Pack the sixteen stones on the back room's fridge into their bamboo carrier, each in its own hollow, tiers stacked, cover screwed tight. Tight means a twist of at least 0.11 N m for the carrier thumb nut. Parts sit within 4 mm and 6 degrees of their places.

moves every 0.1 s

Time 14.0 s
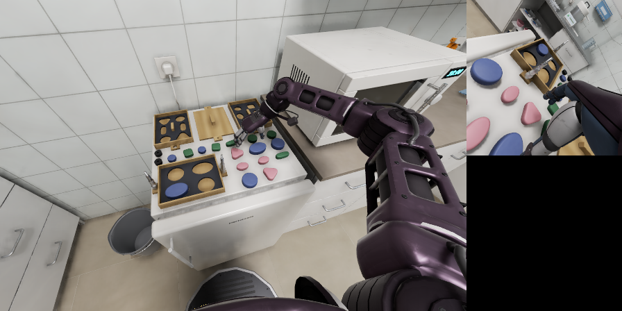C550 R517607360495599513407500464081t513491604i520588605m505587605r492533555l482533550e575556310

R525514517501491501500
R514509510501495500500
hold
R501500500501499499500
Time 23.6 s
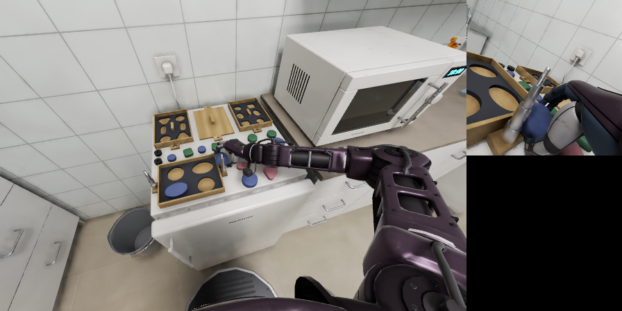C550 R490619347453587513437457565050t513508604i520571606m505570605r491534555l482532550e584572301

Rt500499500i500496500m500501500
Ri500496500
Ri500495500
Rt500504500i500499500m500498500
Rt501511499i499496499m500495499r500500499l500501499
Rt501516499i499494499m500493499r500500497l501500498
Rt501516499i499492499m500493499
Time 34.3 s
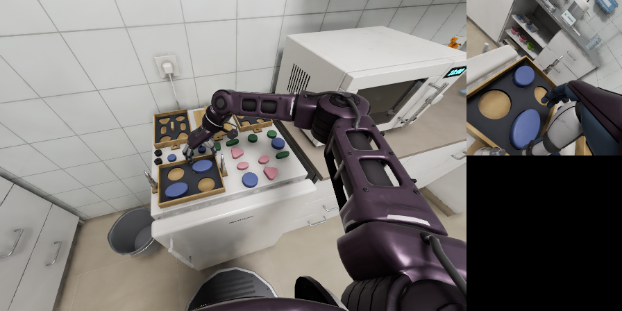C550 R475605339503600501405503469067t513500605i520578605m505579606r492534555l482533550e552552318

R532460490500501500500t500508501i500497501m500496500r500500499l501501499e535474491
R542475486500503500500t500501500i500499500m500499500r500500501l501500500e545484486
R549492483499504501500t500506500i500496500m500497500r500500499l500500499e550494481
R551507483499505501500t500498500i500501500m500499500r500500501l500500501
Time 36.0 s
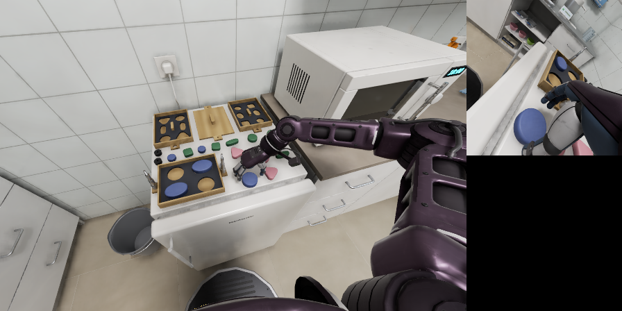C550 R514617327500600500402500482065t513501604i520578606m505578606r492534555l482533550e590555300

R500519500
R499513499t500506500i500497500m500495500
R499506499t500505500i500497500m500495500
Rt500505500i500497500m500495500
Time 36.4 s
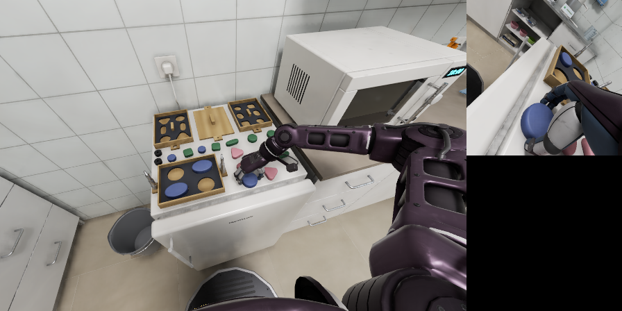C550 R514623327500600500402500482053t513507604i520574606m505572606r492534555l482533550e589557301

Rt500505500i500497500m500495500
Rt500499500i500497500m500500499
Rt500499500i500497499
Ri500496500
Rt500503500i500501500m500499500
Rt500510500i500499500m500496500r500500499l500500499
Rt501516499i499495500m500493500r500500497l500500498
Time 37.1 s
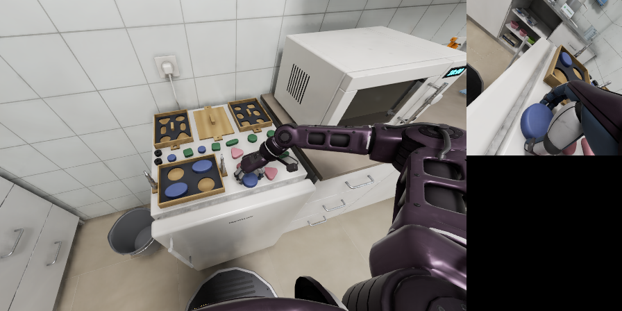C550 R514623327500600500402500482051t513508604i520571605m505571605r492534555l482533550e589557301

Rt501516498i499493499m500492499l501500498
Rt501516498i499492499m500491498l501500498
Ri500492499r500500498l501501498
Rm500491499r500500498
Rt500515498r500500498l500500498
hold
Rr500500498l500500498
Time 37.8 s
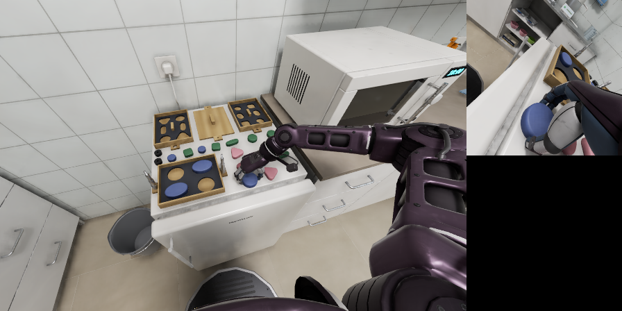C550 R514623327500600500402500482049t513509604i520570605m505570605r492534550l482533546e589557301

R499498499
R497490496
R492481493i499493500r500501498l500501498
R479476487
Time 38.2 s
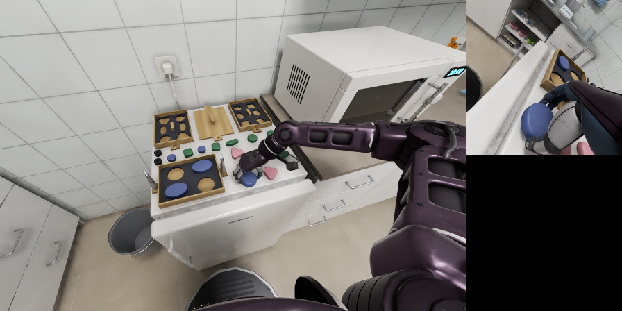C550 R513619326500600500402500482049t513509604i520570605m505570605r492534549l482534544e589556301

R466475483500501500500
R455480485e476486520
R448485489500502500500e466487524
R445491495t501516498r500501499e457490526
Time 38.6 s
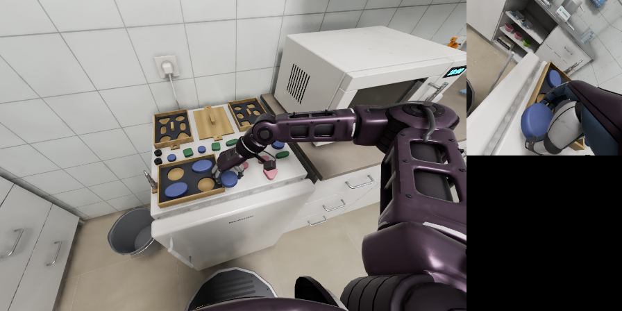C550 R494610321501600500401501484049t513509604i520570605m505570605r492535547l482535543e580550308

R445494500500502500500e454494524
R445497504500502501500e451496521
R446499506500502501500
R446502510500502501500
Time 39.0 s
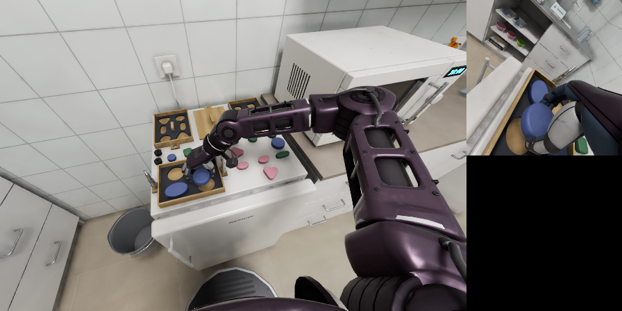C550 R472609323501600500401501486049t513509604i520570605m505571605r492536547l482535543e560548317

R447502514
R450505518501502500500
R455506521
R466505519
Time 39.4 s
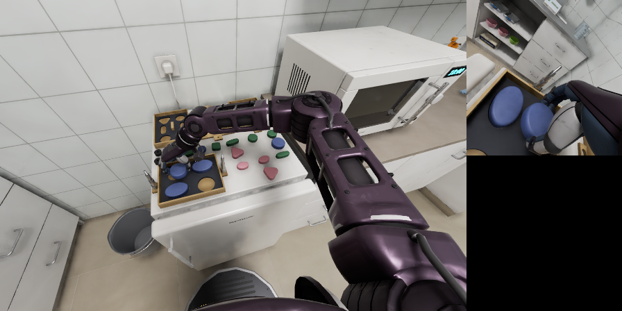C550 R453612330501600500401501488049t513509604i520570605m505571605r492536547l482535543e541552320

R478504515500501501500
R490502509
hold
hold
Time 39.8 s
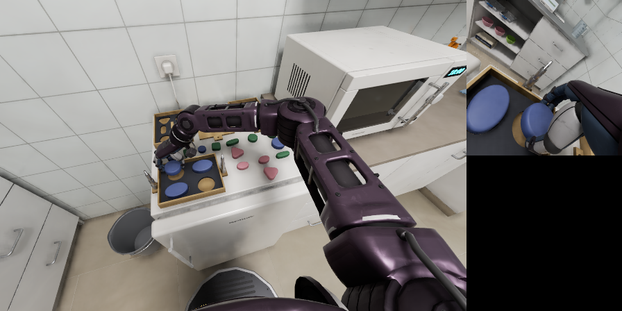C550 R449613333500600499401500489049t513509604i520570605m505571605r492536547l482535543e534556319

R500499500
hold
hold
R499509499e497502500
